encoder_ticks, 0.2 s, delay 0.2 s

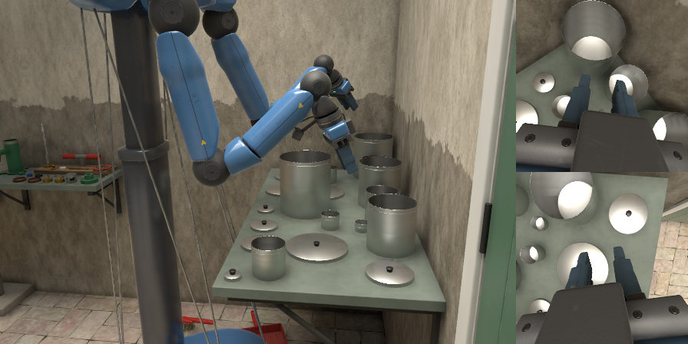R joints -15 4 128 0 -109 0, 479 -108 277, 39 11 -91, 26 -97 0, 30. L joints 40 19 111 -2 -89 2, 507 588 333, 48 45 -75, 69 -73 0, 30. Torso joints 769. Base. Camera 430 -1222 584, -16 95 -28, 99 16 -3
1876,2096,3507,2049,812,2049,30,2508,2266,3314,2027,1034,2074,30,769,0,0,2048

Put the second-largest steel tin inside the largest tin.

1877,2096,3507,2050,812,2049,30,2516,2344,3141,1931,1076,2215,30,769,0,0,2048
